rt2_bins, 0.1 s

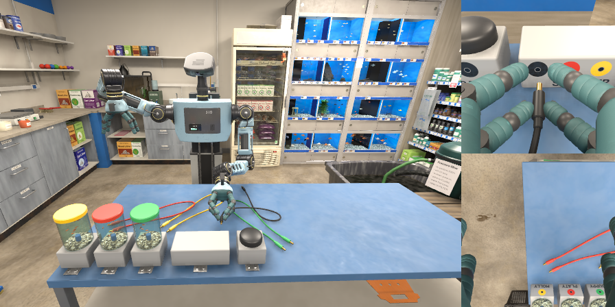R 337 -347 1164, 0 0 -100, 0 100 0, 112, tips 19 -66 131, 19 66 131, -19 66 131, -19 -66 131. L 643 99 934, 95 -3 -32, -3 -100 0, 15, tips 19 15 131, 19 -16 131, -19 -11 129, -19 12 129. Base. Camera 1286 94 1411, -93 5 -35, 5 100 1

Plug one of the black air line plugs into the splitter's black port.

0 128 128 128 128 128 128 0 128 128 128 128 128 128 128 128 128 128 128 128 129 128 127 128 128 128 222 128 128 128 128 128 128 128 128 128 128 128 128 128 128 128
